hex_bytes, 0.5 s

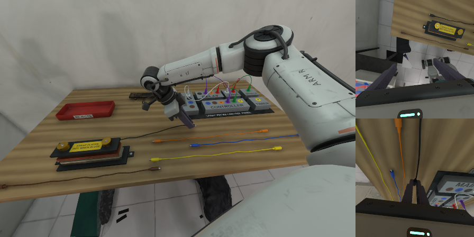R 55 390 403, 53 85 9, -8 -5 100, 12. L -449 153 60, 0 100 0, 88 0 48, 128. Base. Head -29 42. Camera 439, 0 66 75, 100 0 0

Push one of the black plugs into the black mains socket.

6BD9BB6D5785B40B39FFF800800800800800800000800800800800800
